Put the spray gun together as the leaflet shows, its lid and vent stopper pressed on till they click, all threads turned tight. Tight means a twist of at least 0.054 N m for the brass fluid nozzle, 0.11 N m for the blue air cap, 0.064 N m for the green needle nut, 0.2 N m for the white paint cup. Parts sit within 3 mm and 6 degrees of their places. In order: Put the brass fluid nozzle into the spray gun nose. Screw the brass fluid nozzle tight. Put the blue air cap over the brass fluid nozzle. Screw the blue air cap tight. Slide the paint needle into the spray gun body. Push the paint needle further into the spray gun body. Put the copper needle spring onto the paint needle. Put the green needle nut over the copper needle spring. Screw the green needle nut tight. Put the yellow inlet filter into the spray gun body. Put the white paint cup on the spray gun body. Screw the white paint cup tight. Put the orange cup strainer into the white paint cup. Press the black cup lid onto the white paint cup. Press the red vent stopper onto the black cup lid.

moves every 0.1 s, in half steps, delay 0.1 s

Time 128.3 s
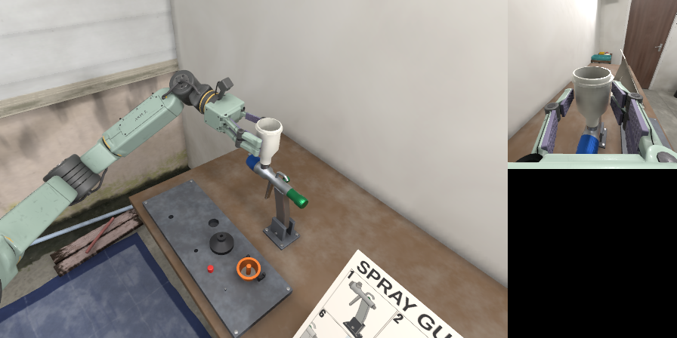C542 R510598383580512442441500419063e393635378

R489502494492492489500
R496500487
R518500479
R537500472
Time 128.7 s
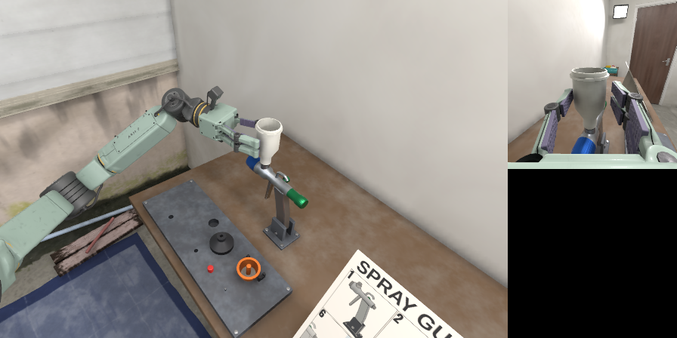C542 R509599382585500447447500415063e389644375

R546500465
R540500478
R530502501
R511502522
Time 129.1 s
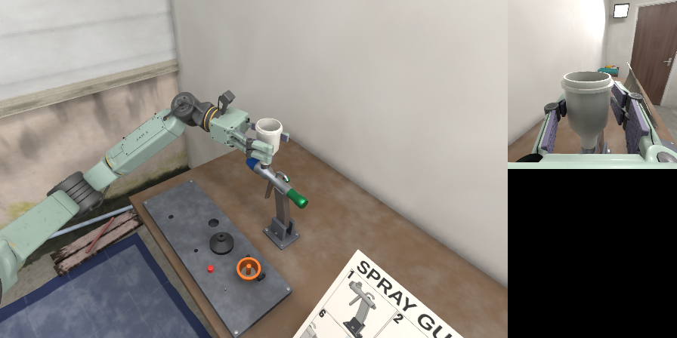C542 R517599377585500447447500415063e394644375

R483500530e491492503
R463498530e475494502
R454498535
R460498522
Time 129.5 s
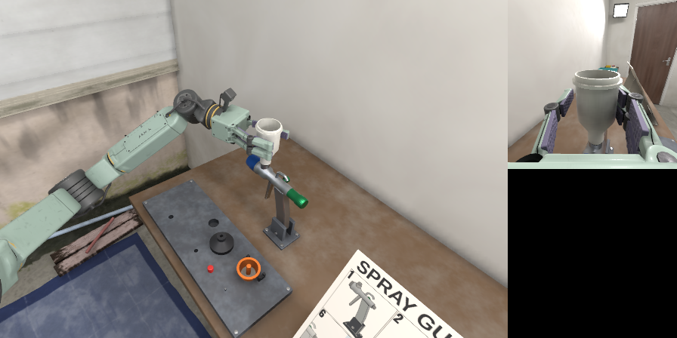C542 R515599381584500446446500416063e394642376

R470500499
R491500480
R517500470
R537500470
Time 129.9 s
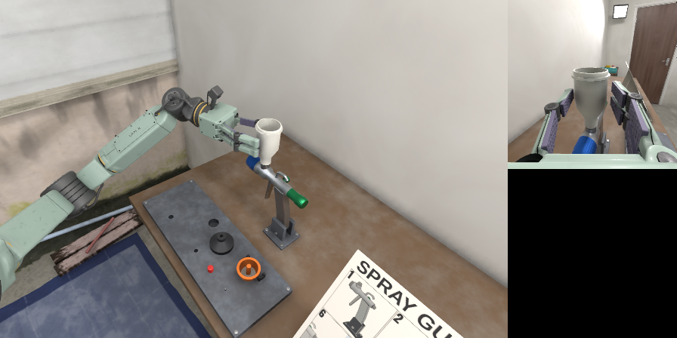C542 R509599382585500447447500415063e389644375

R544500467
R540500480
R530500501
R508500524e509486506
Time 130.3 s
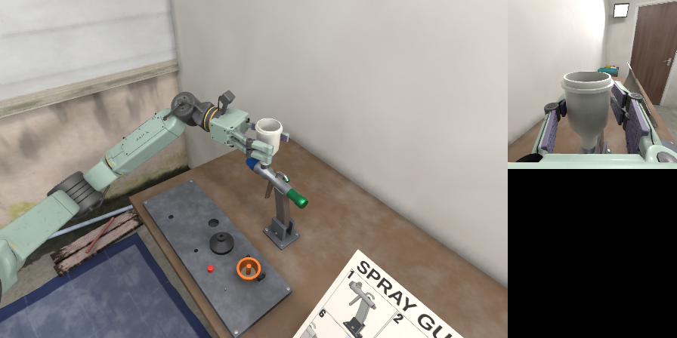C542 R517599377585500447447500415063e394644375

R481500529
R463500530
R456500531
R462500520
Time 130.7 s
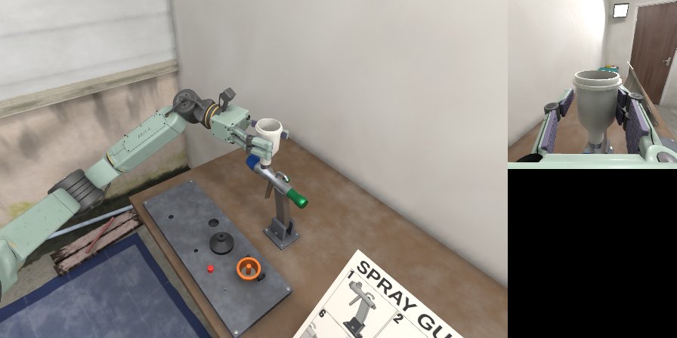C542 R515599382584500446446500416063e394642376

R470500499
R491500480
R517500472
R537500470
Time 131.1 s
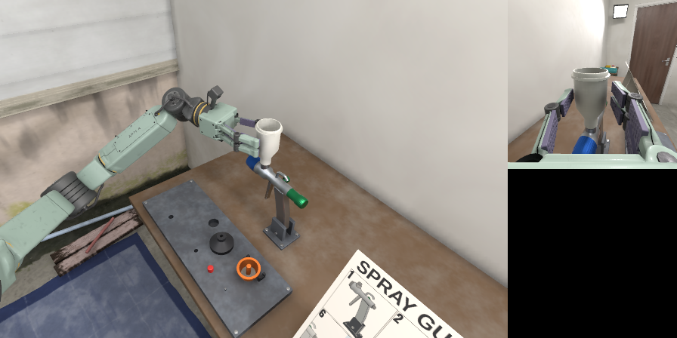C542 R509599382585500447447500415063e390644375

R544500467e524492504
R538500480
R530500501
R508500524
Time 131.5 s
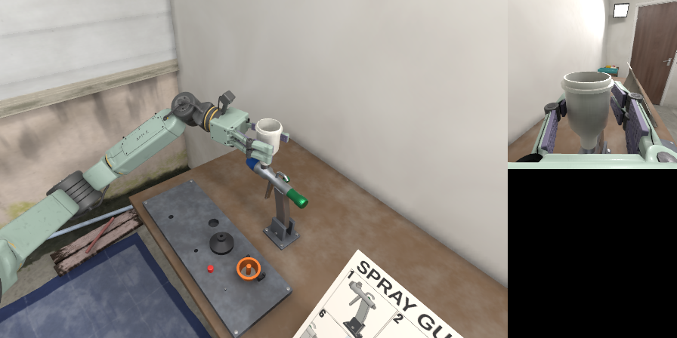C542 R517599377585500447447500415063e394643375

R483500530
R463498530
R456498533
R460498522
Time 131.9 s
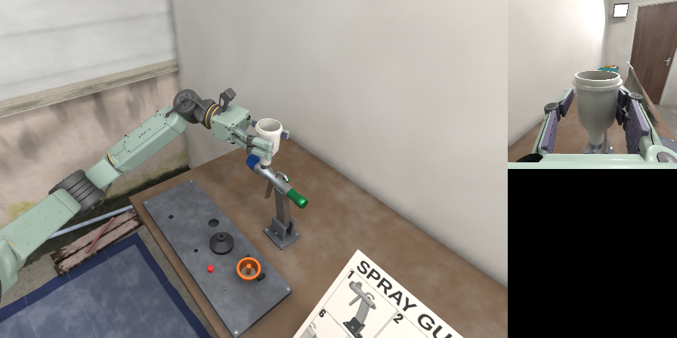C542 R515599382584500446446500416063e394643375

R470498499
R489500480e482504497
R519502471
R537500470
